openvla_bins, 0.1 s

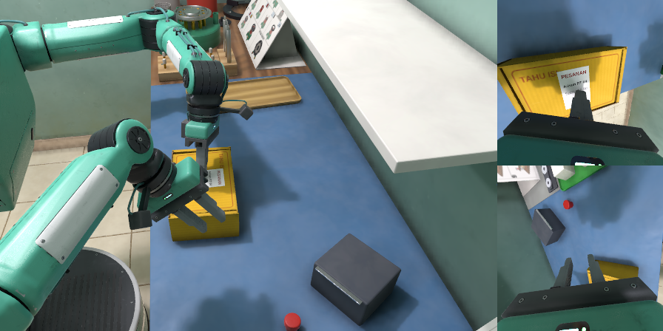R -68 95 716, 57 58 58, -82 50 30, 30. L -106 12 921, -7 93 37, -17 35 -92, 0. Base. Camera 706, 1 -76 -65

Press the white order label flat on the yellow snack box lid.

128 127 128 128 128 128 70 121 128 128 134 126 121 0 128 128 128
